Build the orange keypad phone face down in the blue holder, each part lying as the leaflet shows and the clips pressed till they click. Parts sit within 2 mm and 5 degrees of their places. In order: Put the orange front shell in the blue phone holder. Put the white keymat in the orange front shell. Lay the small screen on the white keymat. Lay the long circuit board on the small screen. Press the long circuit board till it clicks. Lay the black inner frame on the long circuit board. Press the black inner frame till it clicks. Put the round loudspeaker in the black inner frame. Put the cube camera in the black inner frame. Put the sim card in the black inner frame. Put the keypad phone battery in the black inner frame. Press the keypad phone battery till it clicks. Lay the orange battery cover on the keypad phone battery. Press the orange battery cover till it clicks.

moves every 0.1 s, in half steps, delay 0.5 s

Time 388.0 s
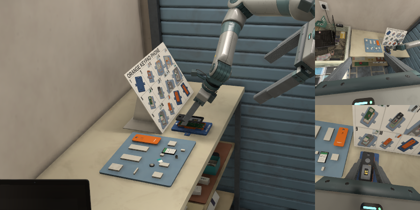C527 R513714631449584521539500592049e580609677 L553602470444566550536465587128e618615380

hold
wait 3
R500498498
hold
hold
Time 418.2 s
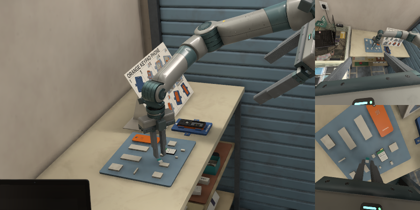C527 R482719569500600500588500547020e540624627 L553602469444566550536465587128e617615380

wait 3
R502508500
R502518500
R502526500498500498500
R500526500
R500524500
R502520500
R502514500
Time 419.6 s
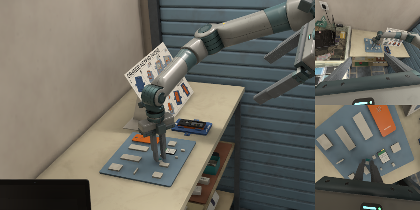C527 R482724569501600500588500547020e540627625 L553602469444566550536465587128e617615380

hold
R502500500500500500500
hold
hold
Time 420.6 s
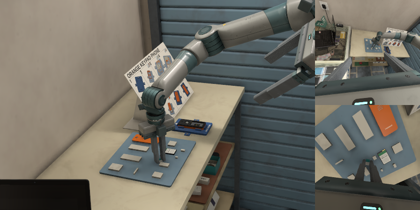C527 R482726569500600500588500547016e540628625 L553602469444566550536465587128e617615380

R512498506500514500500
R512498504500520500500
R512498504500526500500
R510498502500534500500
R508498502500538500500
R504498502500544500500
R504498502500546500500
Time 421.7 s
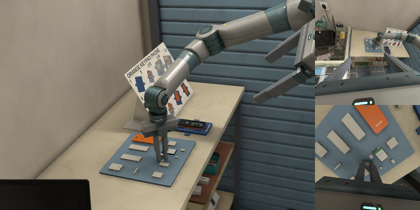C527 R484726570500600500596500529016e541628627 L553602469444566550536465587128e617615380

R506498498500546500500
R508498496500542500500
R514498495500536500500
R518498495500530500500
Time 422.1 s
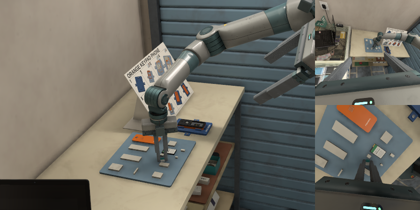C527 R485726570500600500600500508016e542629627 L553602469444566550536465587128e617615380

R524498491500524500500
R528498489500518500500
R533498487500512500500
R537498485
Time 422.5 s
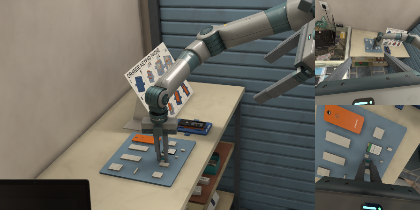C527 R485726570500600500598500482016e542629628 L553602469444566550536465587128e618615380

R539498486500504500500
R541498484
R543498484
R543498484
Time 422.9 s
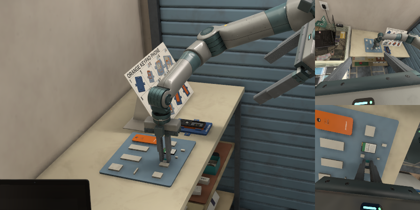C527 R488726569500600500594500465016e543630629 L553602469444566550536465587128e618615380

R541498486
R537498487
R532498489e498496500
R528498489e500500500
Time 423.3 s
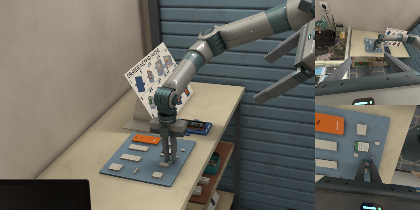C527 R493726567500600500592500462016e544631630 L553602469444566550536465587128e618615380

R526498491e498498498
R522498491
R518498493
R512498494
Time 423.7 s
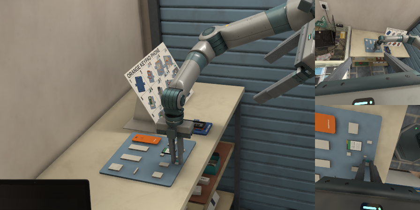C527 R499726565500600500592500462016e545631632 L553602469444566550536465587128e618615380

R510498496
R510498498
hold
hold
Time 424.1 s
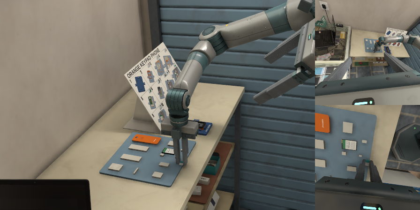C527 R503726563500600500592500462016e545631632 L553602469444566550536465587128e618615380

hold
R502498500500500500504
hold
hold
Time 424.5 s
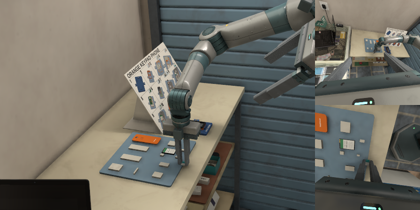C527 R505726562500600500592500462016e545631632 L553602469444566550536465587128e618615380

hold
R502496500
R502484500
R502470500500498500500
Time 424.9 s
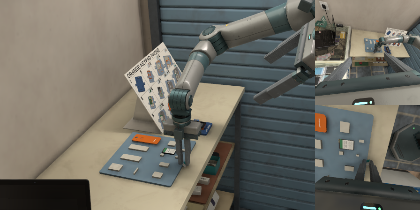C527 R505726562500600500592500462020e545631633 L553602469444566550536465587128e618615380

R502466502506490500500
R504470502512480500514
R506480504520470501500
R504486504524464501500
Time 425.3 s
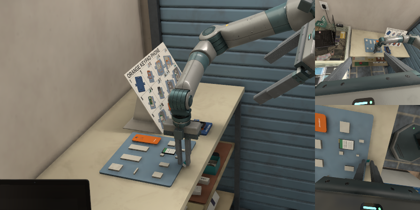C527 R505726562500600500592500462020e545631632 L553602469444566550536465587128e618615380

R504490508528460499500
R502492508530460499500
R504494508530458499500
R504494508528458501500
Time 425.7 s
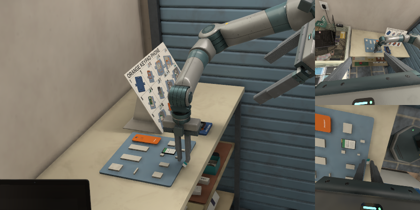C527 R505722562500600502594501465029e544629632 L553602469444566550536465587128e618615380

R502494508528458501500
R502494506528458501500
R502496506528460501500
R502496506530460501500
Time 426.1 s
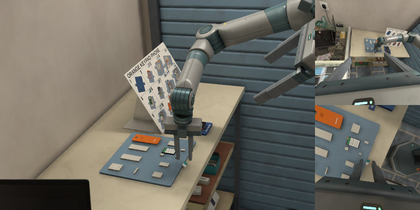C527 R505720563498599515599504485034e541628627 L553602469444566550536465587128e618615380

R500494506530458501500
R500494504528458501500e484492453
R500494504526458505500
R498494504524460511500
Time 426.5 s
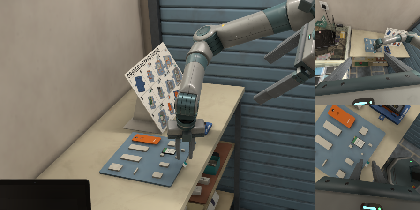C527 R506719564493595529600505508034e538627620 L553602469444566550536465587128e618615380

R496494502521458517500
R494494502521458519500
R496494500521458519500
R496492498521458521500
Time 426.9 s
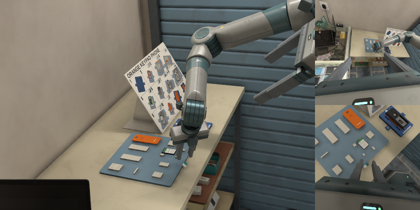C527 R505719565485590541595502531034e536626614 L553602469444566550536465587128e618615380

R496492498519460521500
R496492498519458521500
R496492498519458521500
R496494496519458521500
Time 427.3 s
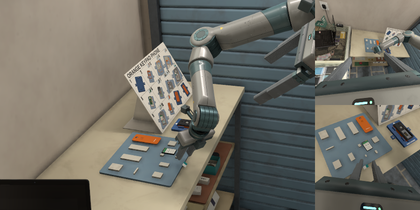C527 R505719565472584546587503549034e534625610 L553602469444566550536465587128e618615380

R496494496519460521500e495500478
R498494494519460521500
R498494494519460519500
R500496496517464517500
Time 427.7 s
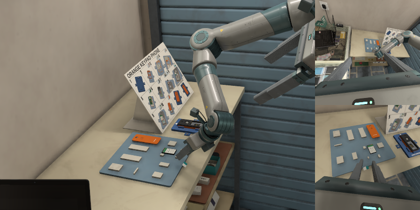C527 R504718565450574546572505569034e534626608 L553602469444566550536465587128e618615380

R506504494514472513500
R512512494
R514514497504492504500
R510508498
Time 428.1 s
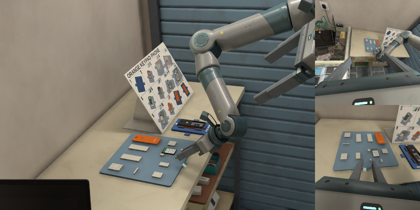C527 R503717564433563540554504584034e533626605 L553602469444566550536465587128e618615380

hold
hold
hold
hold
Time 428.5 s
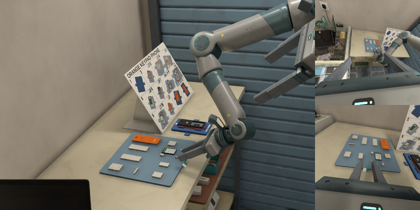C527 R503717563423554533539501592034e533627603 L553602469444566550536465587128e617615380

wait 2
R502508500
R500516500
R500524500
R500526500
R502526500
R502522500
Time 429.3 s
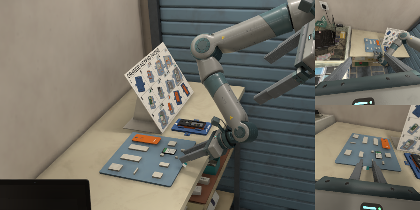C527 R504719563422553532538500592034e534629602 L553602469444566550536465587128e617615380

R502514500
hold
hold
hold
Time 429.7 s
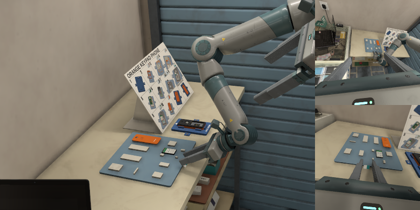C527 R504721563422553532539500592034e534631601 L553602469444566550536465587128e617615380

R502500502500500502487
hold
hold
hold
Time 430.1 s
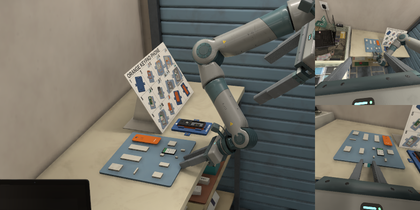C527 R504725562422553532538500592034e535633601 L553602469444566550536465587128e617615380

hold
R502498502500500498496
hold
hold
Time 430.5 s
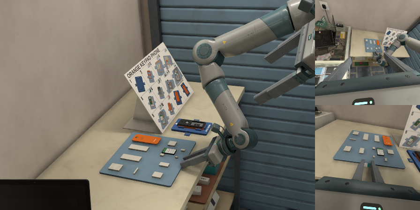C527 R504725562421553532538500592024e535633600 L553602469444566550536465587128e617615380

hold
hold
hold
R500484500
R500464502
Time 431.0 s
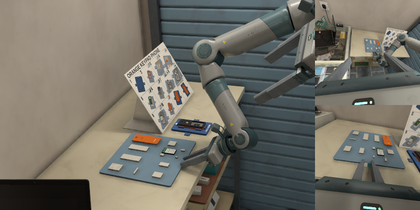C527 R504725562422553532538500592024e535633601 L553602469444566550536465587128e618615380

R502434502
R504412508500502500500e483444519
R505414520498512498500
R509432536494522496500
R514460551490534492500
R518478559488542490500
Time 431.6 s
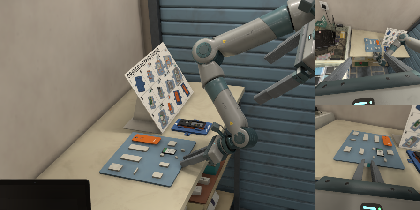C527 R504723562422553532538500592024e535632601 L553602469444566550536465587128e617615380

R519492567488546488500
R521498569487548485500
R521502571487548485500
R523502571487548485500
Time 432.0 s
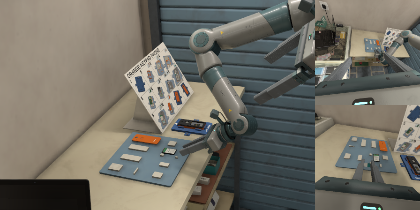C527 R505711565424555535542501591024e533624605 L553602469444566550536465586128e617615380

R523504569486548487500
R523504569486548487500
R523502569486548487500
R523502567485548485500e518486555
